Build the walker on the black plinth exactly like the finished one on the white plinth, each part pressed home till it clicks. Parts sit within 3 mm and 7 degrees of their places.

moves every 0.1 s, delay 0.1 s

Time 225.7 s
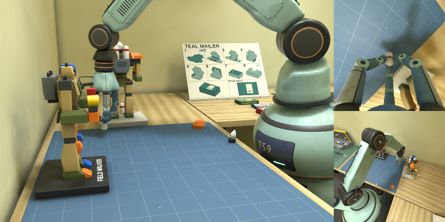C513 R452558500495600505468493595014t500485646i514508646m488506647e523442483

R497449470500490499500
R496451465500488499500
R494453462499486499500
R494455459499485499500
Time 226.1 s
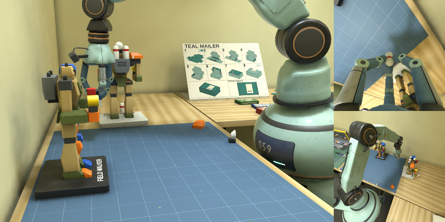C513 R450536485494600504452494587014t500485646i514508646m488506647e531434477

R494457457500485499500
R494458455500484499500
R494461454500484499500
R493463452499483499500
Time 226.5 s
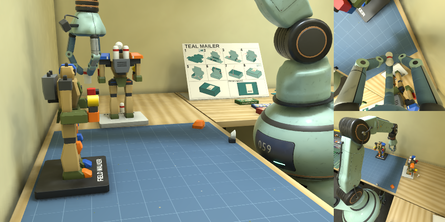C513 R447519468495600503434494575014t500485646i514508646m488506647e534432470

R493465450499482500500
R492468448499482500500
R492472447499481499500
R492480446500481500500
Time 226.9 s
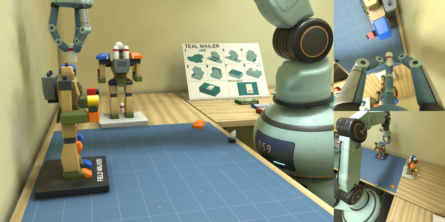C513 R443503443495600501414495551014t500485646i514508646m488506647e531436462

R493489449500482500500
R494503459499486500500
R495516472499490500500
R497519485499494500500
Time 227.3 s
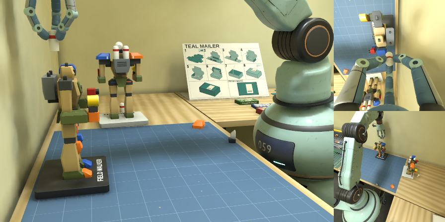C513 R440503425495600499405496531014t500485646i514508646m488506647e525445454

R499516494
R500508499
hold
hold
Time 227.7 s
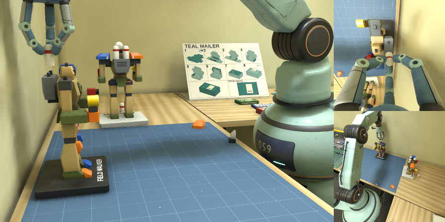C513 R440507423495600499404496529014t500485646i514508646m488506647e525446454

R500501501
R500502502499500500500
R500502502
R499502502499500500500
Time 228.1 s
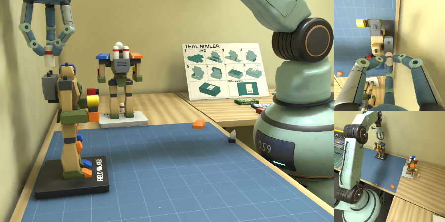C513 R440508423495600498405496529014t500485646i514508646m488506647e525445454

R500503501
R500505500
R500506499i484490490m516492491
R500506500
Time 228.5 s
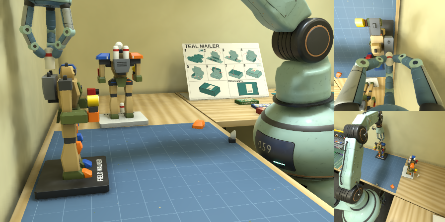C513 R440510424495600497405496529014t500485646i514508646m488507647e525445454

R500504500
R500501500
hold
hold
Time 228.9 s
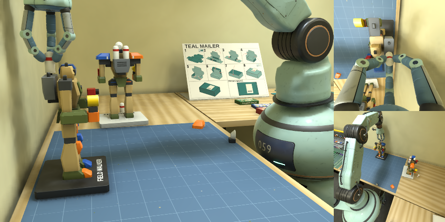C513 R440511424495600497405496529014t500485646i514508646m488507647e525445454

R500501500t500519489i476486484m524487484
R500504500t500525484i470482476m530484476
R499507500m530483476
R499507500m530483476
R499509500
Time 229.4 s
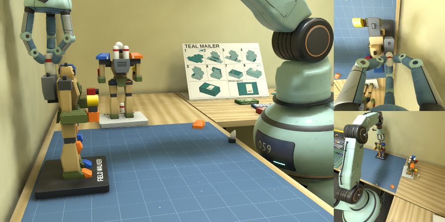C513 R440512424495600497405496529012t500487645i514508646m489507646e525445454

R498511500
R498512499500500499500
R498513500m530482475
R498514500
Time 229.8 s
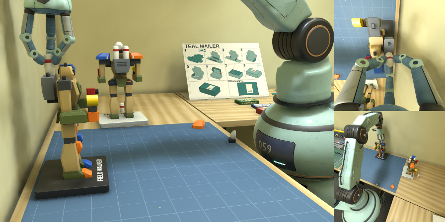C513 R440513424495600497405496529012t500487645i514509646m489507646e524446454

R498514500
R497515500
hold
R498515500
hold
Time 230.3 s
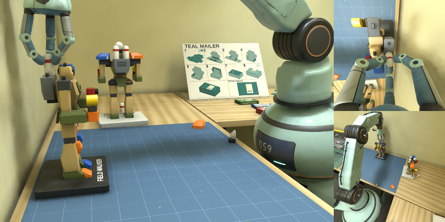C513 R439513424495600497405496530012t500487645i514508645m490507645e524446454

hold
R498500500t500512494i483490491m517490490
R498498500t500500501i499500500m501500500
R498499500t500499500i502501500m499501500
R499499500t500498499i503502500m498502500
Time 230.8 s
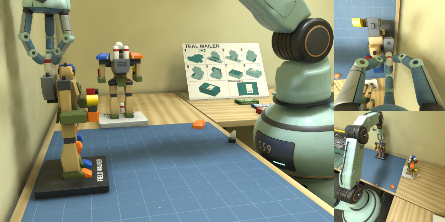C513 R439512424496600497404497529016t500484647i515508646m488507647e524446454

Rm499502499
R499499500i501501500
Ri499500500
R500498500t500502499
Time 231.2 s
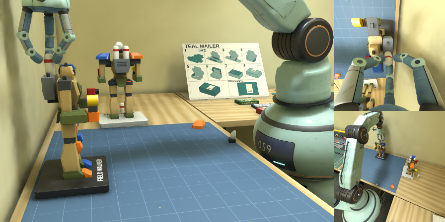C513 R439512424496600497404497529020t500481646i517510646m487508646e524446454

R500493500
R500486502500501500500t500503499
R501476510500503500500
R502468520500507499500m499501500
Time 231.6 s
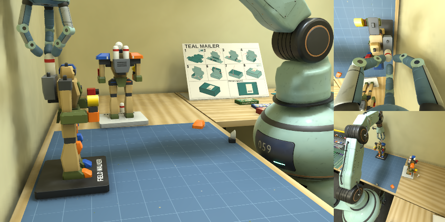C513 R439505425495600497405496531018t500483645i516509646m487508646e524445455

R504464534499512498500t500498501i501501500m497502501
R505465544499515498500t500497502m496502501
R505469551500518498500t500496502i502501501
R506474554500519498500
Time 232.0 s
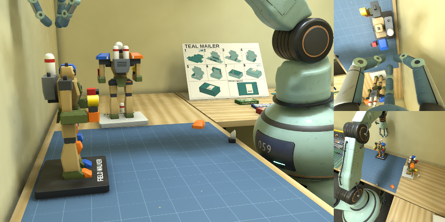C513 R441490444497600497414499552023t500481646i517510646m483510646e527439464

R506479556500519498500
R506482558500520498500
R506485557501521497500
R506487558501521498500
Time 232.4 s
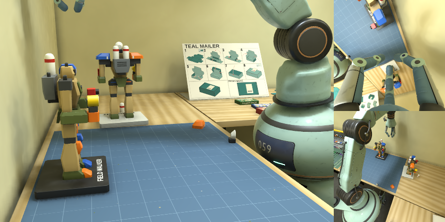C513 R445481472500600497437502578025t500480647i518510647m483511647e530435474

R506492559501521498500
R507494560501521498500
R506497560501520498500
R506501561501521498500
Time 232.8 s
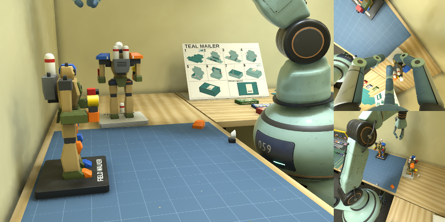C513 R448479495501600497461503592025t500480647i518510647m483511647e531434484

R506505560501521498500
R506507559501521498500
R506512559501521498500
R505516558502520498500
